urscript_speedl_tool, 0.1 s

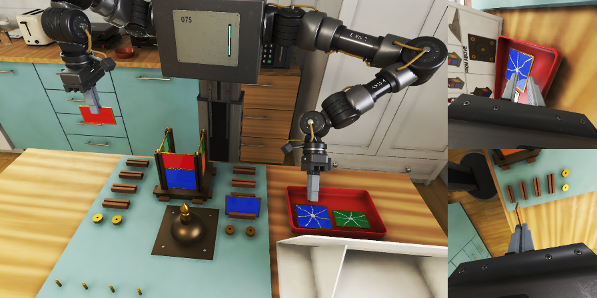R -344 363 623, 0 100 0, -10 0 -100, 2. L 257 576 499, -6 72 -69, 6 70 72, 22. Base. Camera 610, 0 63 78, 100 -1 0

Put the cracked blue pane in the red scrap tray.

speedl(in_tool([0.000, 0.000, 0.000, 0.00, 0.00, 0.00]), a=5) # right
rq_move(255) # right
speedl(in_tool([-0.016, 0.000, 0.001, 0.00, 0.00, 0.00]), a=5) # left
rq_move(204) # left
set_base([0.000, 0.000, 0.00])
